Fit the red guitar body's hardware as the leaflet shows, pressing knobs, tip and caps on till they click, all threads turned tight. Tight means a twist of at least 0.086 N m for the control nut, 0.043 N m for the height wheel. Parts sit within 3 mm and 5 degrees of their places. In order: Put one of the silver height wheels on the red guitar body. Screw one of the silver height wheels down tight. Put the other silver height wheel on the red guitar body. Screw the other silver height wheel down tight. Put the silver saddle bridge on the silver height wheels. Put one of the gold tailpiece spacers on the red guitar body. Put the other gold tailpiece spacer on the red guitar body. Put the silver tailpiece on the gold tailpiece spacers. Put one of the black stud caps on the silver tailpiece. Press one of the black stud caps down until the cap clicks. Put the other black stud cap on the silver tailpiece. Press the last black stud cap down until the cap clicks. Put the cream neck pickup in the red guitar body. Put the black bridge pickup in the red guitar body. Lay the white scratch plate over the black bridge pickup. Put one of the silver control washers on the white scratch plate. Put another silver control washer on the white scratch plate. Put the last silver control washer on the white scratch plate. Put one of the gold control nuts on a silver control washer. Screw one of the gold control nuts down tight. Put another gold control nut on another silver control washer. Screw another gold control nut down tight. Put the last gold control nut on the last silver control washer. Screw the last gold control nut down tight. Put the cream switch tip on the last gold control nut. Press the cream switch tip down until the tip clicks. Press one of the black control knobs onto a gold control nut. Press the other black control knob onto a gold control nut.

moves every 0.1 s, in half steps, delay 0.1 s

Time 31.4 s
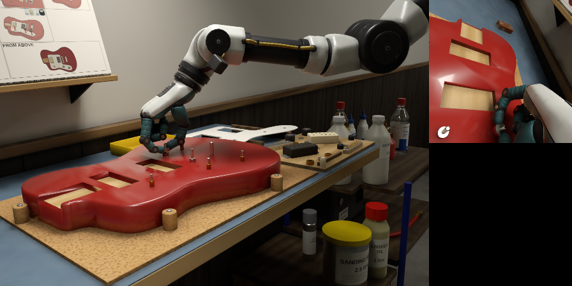C514 R477547440500600500405500468000t510535606i525557608m506544570r490541563l479540556e579499446

Rt507504497i495496497
Rt507504497
Rt506505497i497495497
Rt505505497
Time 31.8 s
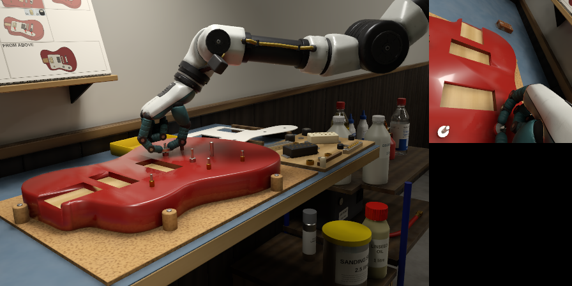C514 R477547440500600500405500468003t516534606i519560608m506544570r490541563l479540556e579499446

Rt503499500i499501500
Rt502497500i499504500
Ri500504500
Rt497498500i503502500
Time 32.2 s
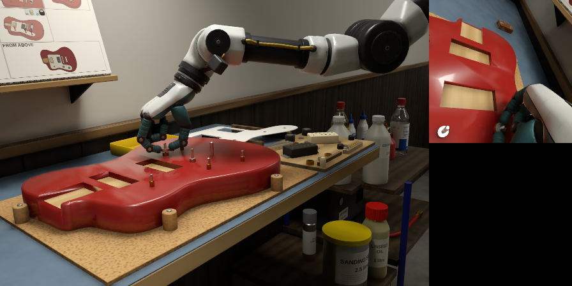C514 R477547439500600500405500468007t519532606i518563608m506544570r490541563l479540556e579499446

Rt492500500i508500500
Rt489502500i511497500
Rt490503500i508496500
Rt496504499i503495499
